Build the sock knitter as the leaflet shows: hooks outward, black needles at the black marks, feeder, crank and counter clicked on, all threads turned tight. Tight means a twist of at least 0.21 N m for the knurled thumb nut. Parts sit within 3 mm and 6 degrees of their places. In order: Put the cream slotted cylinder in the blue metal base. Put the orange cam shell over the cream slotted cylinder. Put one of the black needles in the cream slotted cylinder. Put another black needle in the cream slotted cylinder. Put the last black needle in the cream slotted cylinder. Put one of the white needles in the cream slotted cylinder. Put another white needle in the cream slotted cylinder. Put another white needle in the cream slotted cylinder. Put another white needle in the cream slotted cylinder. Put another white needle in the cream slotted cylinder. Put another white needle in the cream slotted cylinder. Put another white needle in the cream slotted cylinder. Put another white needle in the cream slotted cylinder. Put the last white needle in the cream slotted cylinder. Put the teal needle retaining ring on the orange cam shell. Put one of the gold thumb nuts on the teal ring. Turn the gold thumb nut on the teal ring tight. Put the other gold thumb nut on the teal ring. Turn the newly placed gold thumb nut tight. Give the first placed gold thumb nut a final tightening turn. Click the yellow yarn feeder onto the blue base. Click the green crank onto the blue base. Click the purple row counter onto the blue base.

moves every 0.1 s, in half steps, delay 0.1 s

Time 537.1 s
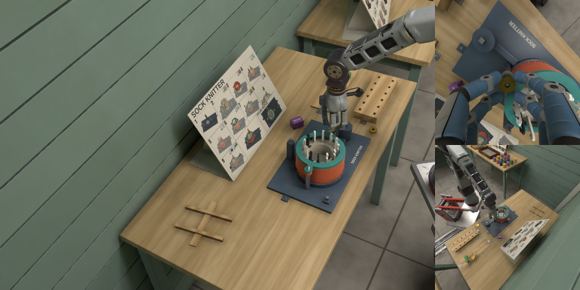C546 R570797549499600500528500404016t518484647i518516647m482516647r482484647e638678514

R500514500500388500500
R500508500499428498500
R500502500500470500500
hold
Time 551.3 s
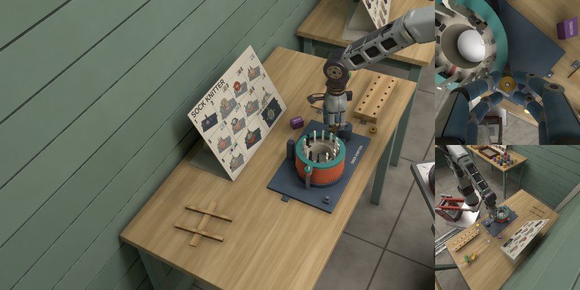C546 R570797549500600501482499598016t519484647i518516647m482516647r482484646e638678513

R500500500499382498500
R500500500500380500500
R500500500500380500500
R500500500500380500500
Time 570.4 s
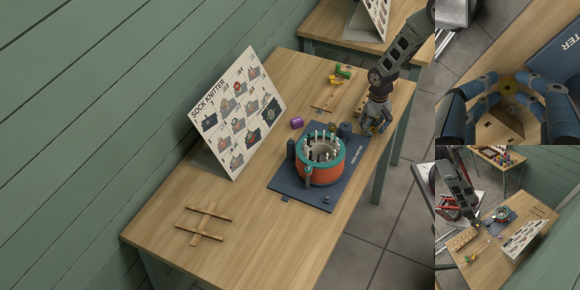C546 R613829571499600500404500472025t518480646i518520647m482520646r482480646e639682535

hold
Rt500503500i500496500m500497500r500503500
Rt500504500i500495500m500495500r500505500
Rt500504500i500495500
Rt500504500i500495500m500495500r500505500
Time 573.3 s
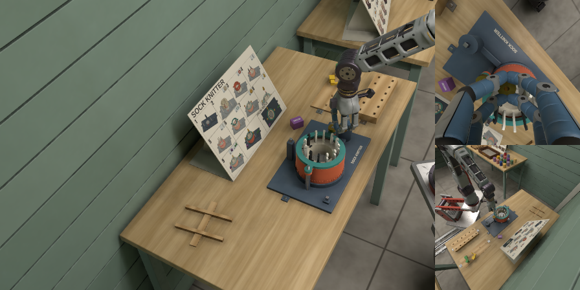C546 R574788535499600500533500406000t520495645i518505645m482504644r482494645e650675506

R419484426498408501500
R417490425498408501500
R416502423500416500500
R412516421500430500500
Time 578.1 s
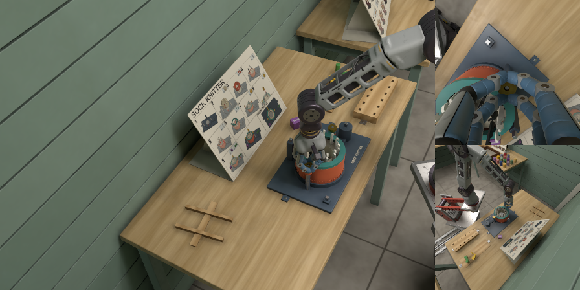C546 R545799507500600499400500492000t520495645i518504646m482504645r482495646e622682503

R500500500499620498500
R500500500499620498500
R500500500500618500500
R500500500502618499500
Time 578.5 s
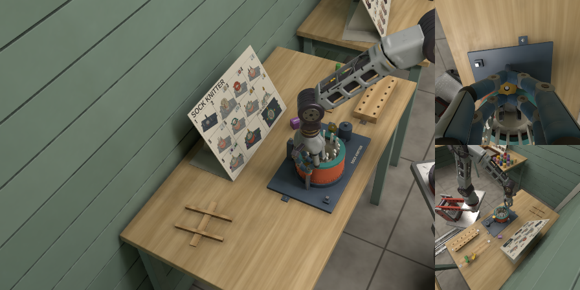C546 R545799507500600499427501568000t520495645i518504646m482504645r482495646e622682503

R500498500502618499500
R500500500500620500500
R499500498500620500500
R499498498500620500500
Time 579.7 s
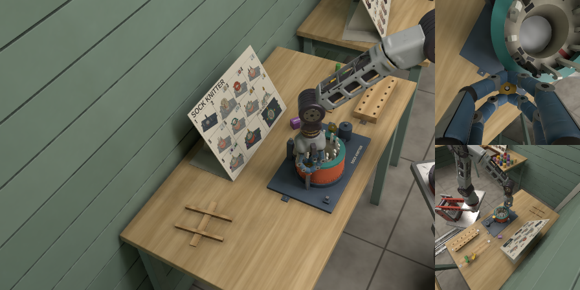C546 R545799507500600499600500509000t520495645i518504646m482505645r482495646e622682503

hold
Rt499507496i500486493m500487494
R497498500500494500500t499503498i500492496m500492496r500508496
R497494500500486500500t499495500i500503499m500503499r500498499
R498488501501472502500t499490501i500510501m500510501r500490501
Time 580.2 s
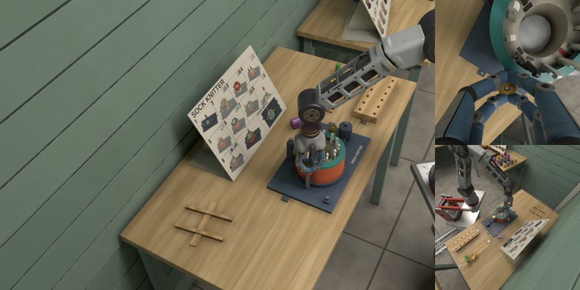C546 R545799507500600499599500510000t520495645i518505646m482505646r482495646e622682503

R498484501501438502500t499489501i500510500m500511501r500490500
R498482501500404500500t499491502i500509501m500510502r500490501
R500492500500384500500t500497501i500505501m500506501r500495501
R500498500498380501500i500501500m500501500r500499500
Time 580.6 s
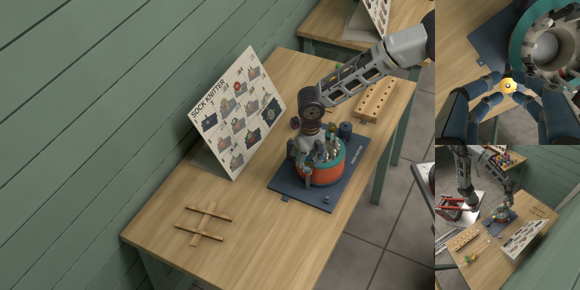C546 R545796507500600500576500565017t518483647i518516647m482517647r482483647e624681503

R500500500498380501500r500501500
R500500500500380500500
R502500499500380500500m500499500
R500500500500380500500
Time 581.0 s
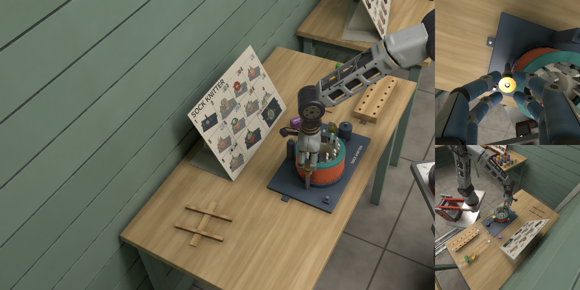C546 R545796507500600499513501599016t519484647i518516646m482516647r482484647e624681503

R500500500498382501500
R500500500498382501500
R500500500500380500500
R500500500500380500500
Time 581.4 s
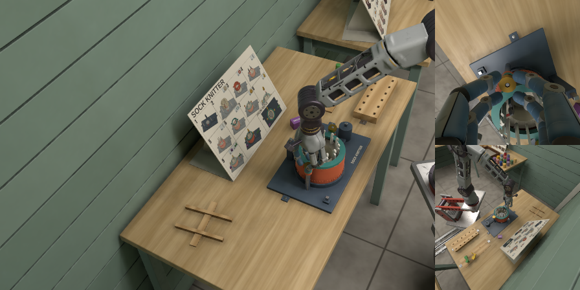C546 R545796507500600499436501577016t519484647i518516646m482516647r482484647e624681503

R500500500500380500500
R500500500498382501500
R500500500498380501500
R500500500500380500500
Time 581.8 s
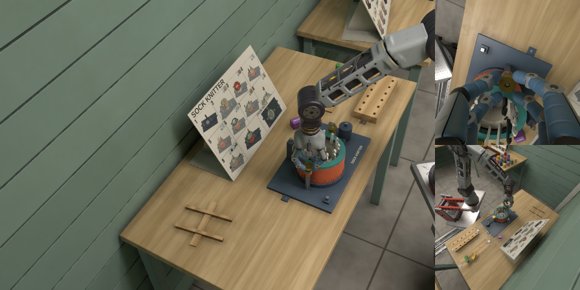C546 R545796507500600499400500493016t519484647i518516646m482516647r482484647e624681503

R500500500500380500500
R500500500500382500500
R498500501498382501500
R500500500498380501500
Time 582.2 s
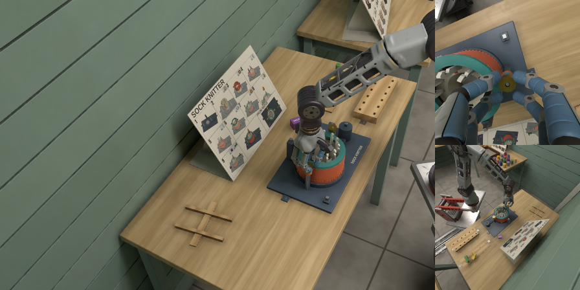C546 R545796507500600499431500428016t519484647i518516646m482516647r482484647e624681503

R500500500500380500500
R500500500501380502500
R500500500500380500500
R500500500498380501500
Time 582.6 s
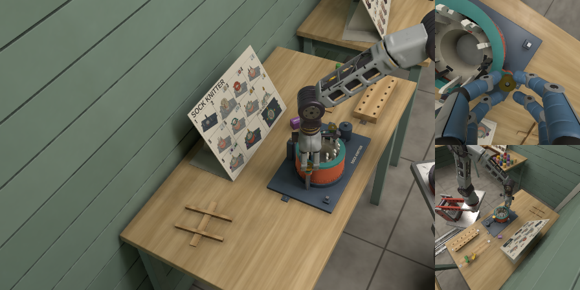C546 R545796507500600500518500402016t519484647i518516646m482516647r482484647e624681503

R500506500498382501500
R500510500500382500500
R500514500500380500500
R500512500500388500500
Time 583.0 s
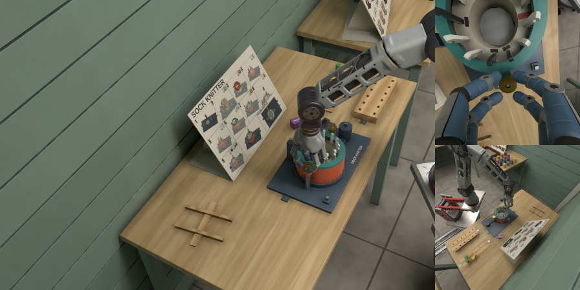C546 R545798507500600499579499438016t519484647i518516646m482516647r482484647e623682503

R501508502498428501500
R500504500501470502500
R500500500
R500500500500500500500
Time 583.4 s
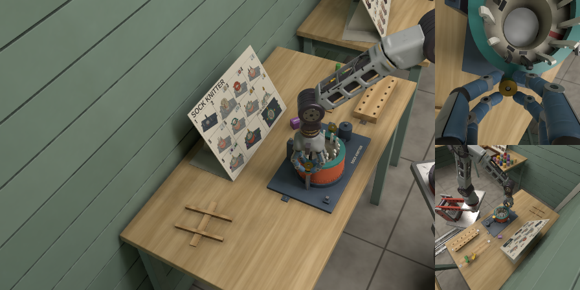C546 R545799507500600500597500477016t519484647i518516646m482516647r482484647e622682503

hold
R500500500
Rt500505500i500497500m500496500r500503500
R502500499500502500500t500506500i500495500m500495500r500505500
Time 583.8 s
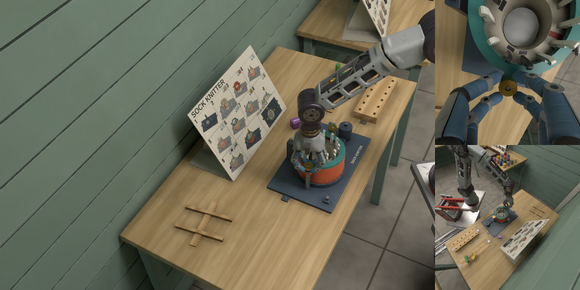C546 R545799507500600499597500477016t519484647i518516646m482516647r482484647e622682503

R502500499500506500500t500506500m500495500
R499500498500508500500t500506500i500495500m500495500r500505500
R499500498500514500500i500495500m500495500r500505500
R500500500500522500500t500501499i500499500m500499500r500505500
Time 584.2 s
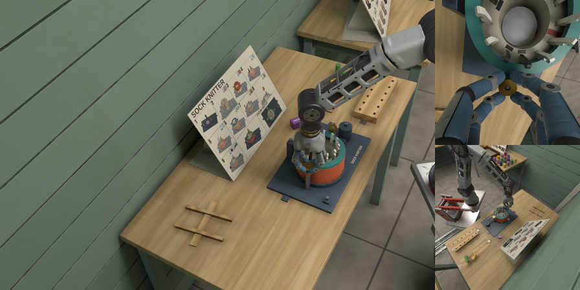C546 R545799507500600499596500473006t519490648i518512647m482511647r482489647e622682503

R502500499500546500500t500503498i500498499m500497499r500501499
R502502499500580500500t500508497i500493497m500492496r500506497
R500502497500606500500t500512495i500489495m500487494r500510495
R499500498500618500500i500488495m500486494r500512495
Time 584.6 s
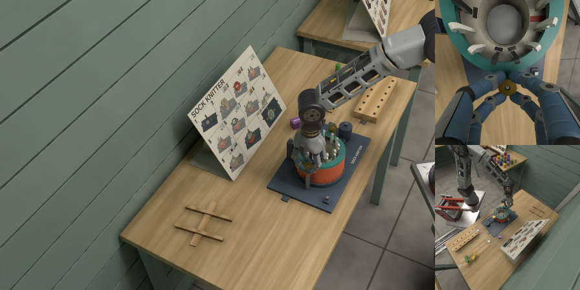C546 R545799507500600499577500437003t519491647i518510646m482510647r482491646e622682503

R499500498500618500500t499509496i500488495m500486494r500513494
R500498500500618500500t499509496i500488494m500488494r500513494
R500498500500618500500
R500500500500620500500
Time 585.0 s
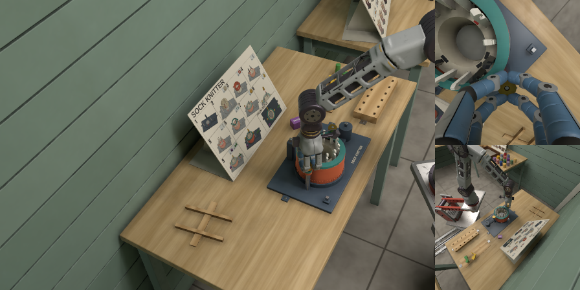C546 R545799507499600500506500400000t519494646i518507645m482506645r482493646e622682503

R500500500500620500500
R500498500499618498500
R500498500499618498500
R502498499500618500500
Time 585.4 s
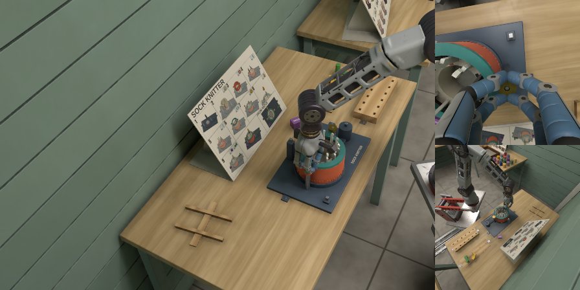C546 R545799507500600500430500428000t519494646i518507645m482506645r482493646e622682503

R500498497500618500500
R500498497500618500500
R502500499500620500500
R502498499500620500500
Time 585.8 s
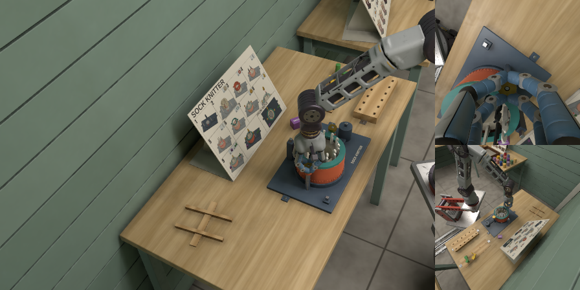C546 R545799507500600500400500503000t519496645i518506645m482506645r482493646e622682503

R500498497500618500500
R499498498500618500500
R499498498500618500500
R499498498500620500500
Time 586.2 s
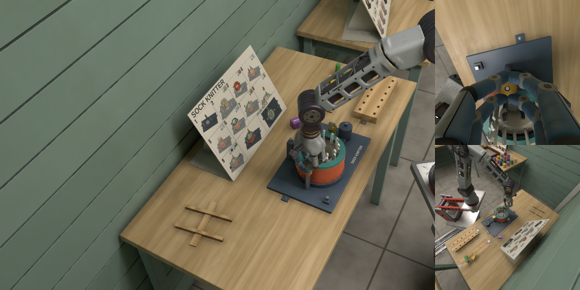C546 R545800507500600500435500576000t519497645i518506645m482506645r482494645e622682502

R500498497500620500500
R500498497500618500500
R499498498500618500500
R499498498500618500500
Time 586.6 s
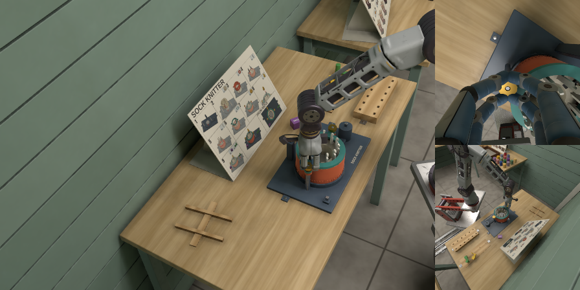C546 R545800507501600500522500598000t519497645i518506645m482506645r482494645e622682503

R499498498500618500500
R499498498501618502500
R499498498501620502500
R500498497500620500500
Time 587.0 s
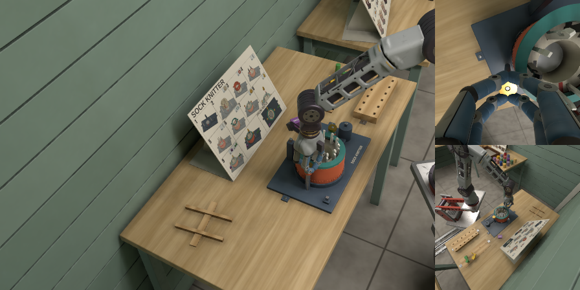C546 R545800507500600500581500558000t519497645i518507645m482506645r482494645e622682503

R500498497500594500500
R499498498500550500500
hold
hold
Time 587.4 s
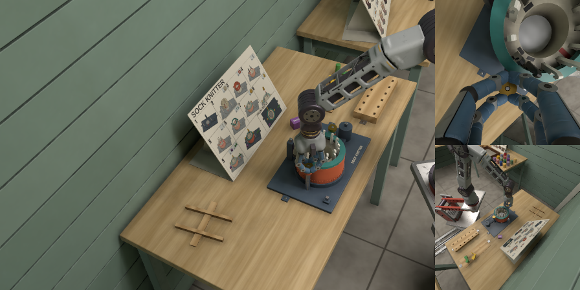C546 R545800507500600499600500508000t519497645i518506645m482506645r482494645e622682503

hold
R500500500500500500500
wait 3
R499498498500496500500i500489495m500488495r500511495
R500498497500494500500t499500499i500496498m500495498r500504497
R500494497500486500500t499491501i500505501m500505501r500495500
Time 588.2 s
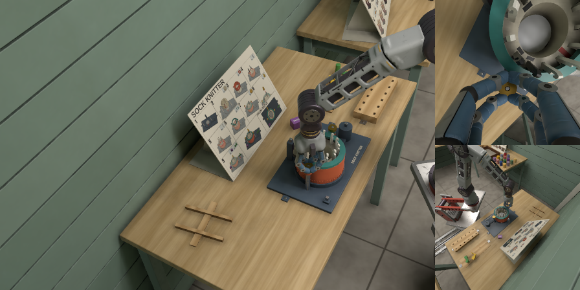C546 R545800507500600499600500509000t519497645i518506645m482506645r482494645e622682503

R499488498500474500500t499487501i500510501m500509501r500491501
R499484498500438500500t499487501i500511501m500510501r500491501
R499484498500404500500t499490501i500509501m500509501
R500492500500384500500t500497501i500503501m500504501r500497501
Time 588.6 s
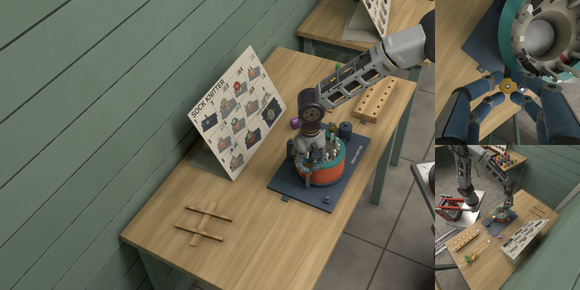C546 R545798507500600499595500530013t519485646i518514646m482513646r482486646e623682503

R500496500500380500500t500501500m500501500r500500501
R501500502498380501500i500498500m500499500r500501500
R500500500498382501500t500503500i500498500
R500500500500382500500
